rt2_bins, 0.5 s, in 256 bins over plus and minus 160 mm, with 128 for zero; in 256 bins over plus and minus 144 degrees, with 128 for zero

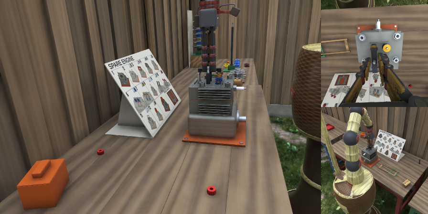R 511 252 232, 0 0 -100, 0 100 0, 21. Base. Camera 405 1088 381, 31 -89 -33, -95 -31 -7

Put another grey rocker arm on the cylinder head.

0 128 127 163 128 128 128 214 128 128 128
